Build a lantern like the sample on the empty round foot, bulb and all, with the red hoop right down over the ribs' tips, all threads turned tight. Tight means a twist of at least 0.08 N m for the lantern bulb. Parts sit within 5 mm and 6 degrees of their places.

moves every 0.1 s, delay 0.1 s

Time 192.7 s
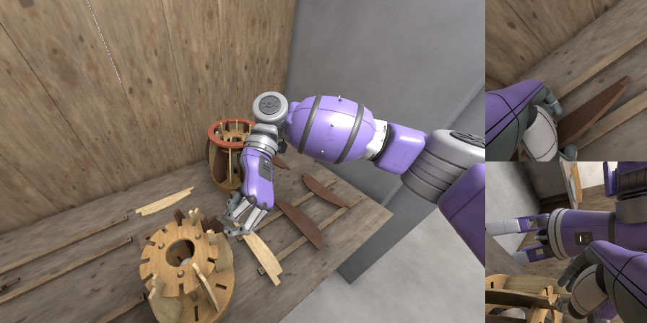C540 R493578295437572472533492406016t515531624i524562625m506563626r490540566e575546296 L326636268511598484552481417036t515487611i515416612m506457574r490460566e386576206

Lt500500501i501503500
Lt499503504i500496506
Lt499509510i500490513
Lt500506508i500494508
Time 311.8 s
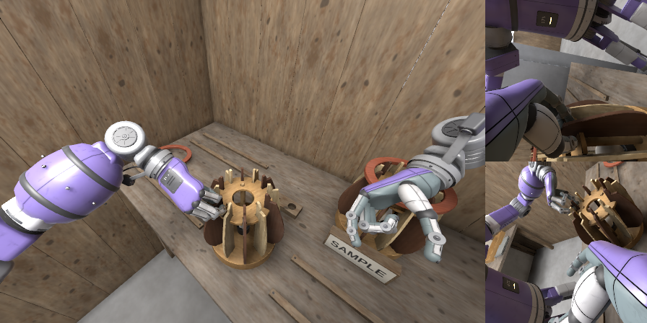C540 R552568279466528410423547543047t514504623i515589623m506543574r490540566e618518250 L482589312562574526452510587016t515469624i524437625m507437625r490460566e400570267

L494489496
L490480493
L488477493
L490481494
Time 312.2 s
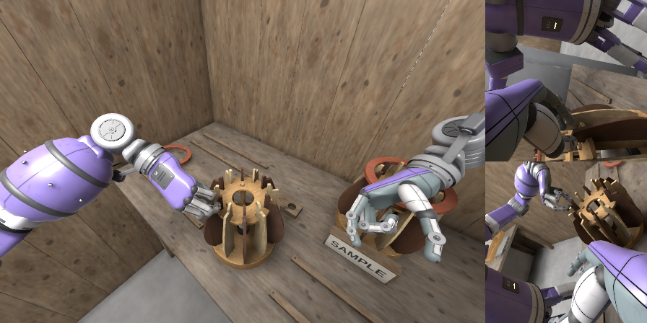C540 R552568279466528410423547543047t514504623i515589623m506543574r490540566e618518250 L479583310562574526452510587016t515469624i524437625m507437625r490460566e397568266

L495489496
hold
hold
L500500500
hold
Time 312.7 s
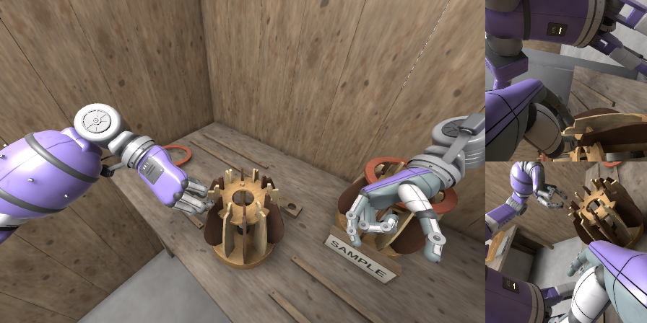C540 R552568279466528410423547543047t514504623i515589623m506543574r490540566e618518250 L477578309562574526452510587016t515469624i524437625m507437625r490460566e395566266

Lt500505501i500494502m499504497
Lt500517503i498480503m499515485
Lt500532502i495467501m499520467
Lt500536498i495466497m500512460
Lt500527496i494477495m501504467
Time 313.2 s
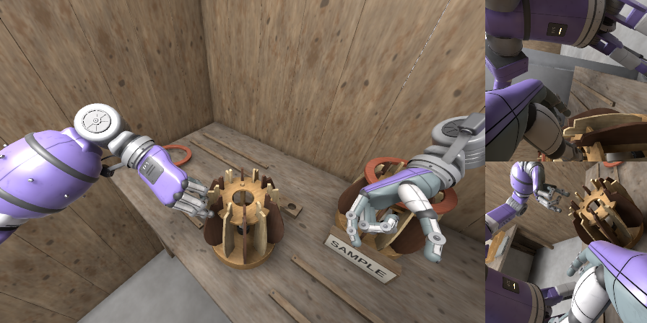C540 R552568279466528410423547543047t514504623i515589623m506543574r490540566e618518250 L477578309562574526452510587044t515492627i521410628m505456600r490460566e395566266

Li495489496
Lm500500493
hold
hold
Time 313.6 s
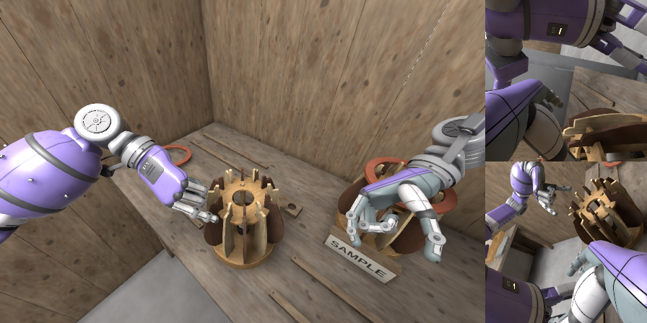C540 R552568279466528410423547543047t514504623i515589623m506543574r490540566e618518250 L477579309562574526452510587072t515512623i515394623m506457575r490460566e395566266

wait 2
L493495498499501502500
L486490496498501503500
L484489495498501502500
L487490495498501502500
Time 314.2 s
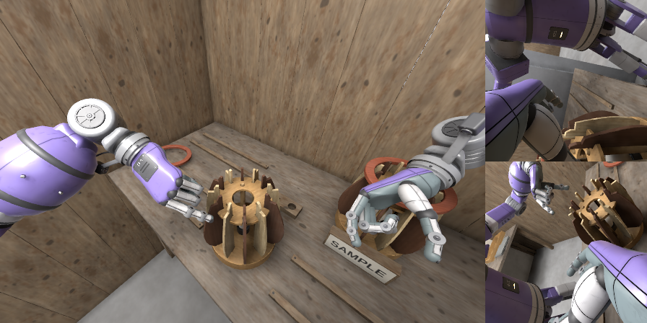C540 R552568279466528410423547543047t514504623i515589623m506543574r490540566e618518250 L474576308561575525452510587072t515512623i515394623m506457575r490460566e394564265

L493494497
L498498500
hold
hold
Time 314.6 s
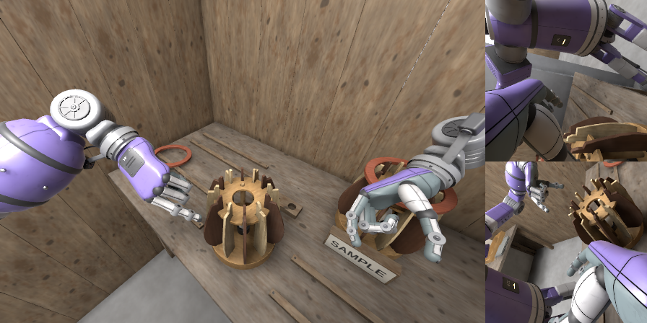C540 R552568279466528410423547543047t514504623i515589623m506543574r490540566e619518251 L471574306560577523453511587072t515512623i515394623m506457575r490460566e392562264

hold
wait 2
B502503497
B505508492
B507512487
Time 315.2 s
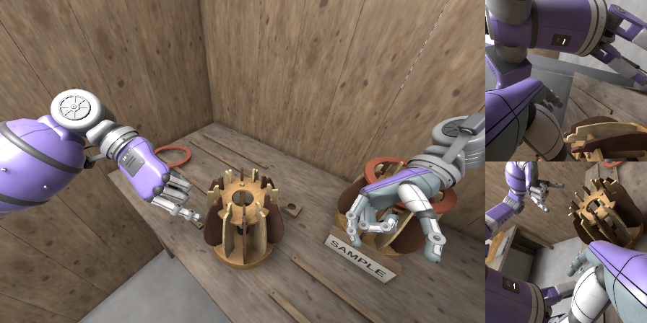C540 R552568279466528410423546543047t514504623i515589623m506543574r490540566e618518251 L471574307560577523453511587072t515512623i515394623m506457575r490460566e392562264

B510516483
B513520479
B515524475
B517527472
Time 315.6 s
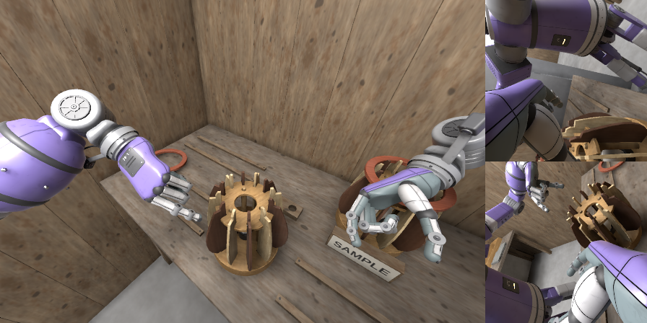C540 R552568279466528410423546543047t514504623i515589623m506543574r490540566e619518251 L471574307560577523453511587072t515512623i515394623m506457575r490460566e393562263

B519530468
R499500501 B520532466
B522534464
B523535463
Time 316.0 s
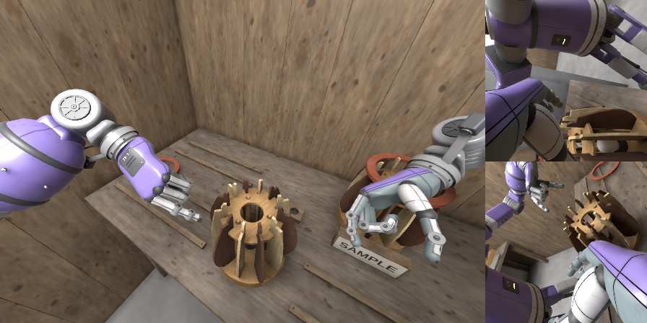C540 R552568279466528410423547543047t514504623i515589623m506543574r490540566e620518251 L471574306560577523453511587072t515512623i515394623m506457575r490460566e394562262

B524537461
B523537460
B523536462
L501500499 B523536462
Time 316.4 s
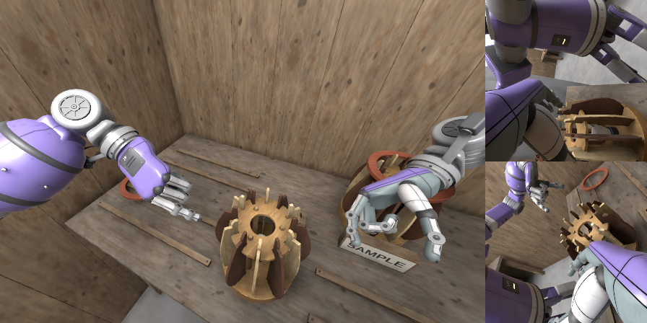C540 R552567279466528410423547543047t514504623i515589623m506543574r490540566e620518251 L471574306560577523453511587072t515512623i515394623m506457575r490460566e394562262

B522535463
B520532466
B520531467
B518528470
